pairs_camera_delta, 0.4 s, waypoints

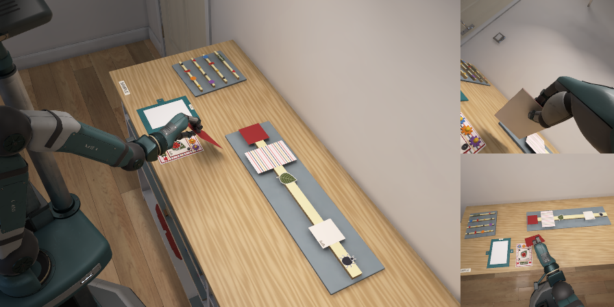R -108 -69 1333, 52 12 85, 51 -84 -19, 0, tips 15 39 123, 21 53 125, 4 52 124. Base. Camera 1063, 0 -68 -73

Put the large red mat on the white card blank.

position x=+1 y=+0 z=+0 rotation rx=+0.0 ry=-0.1 rz=+0.0 thumb thumb_x=+0 thumb_y=+1 thumb_z=-1 index index_x=+0 index_y=-1 index_z=+0 middle middle_x=+0 middle_y=-1 middle_z=+0 | base forward=-88 left=+6 turn_left=-8.5
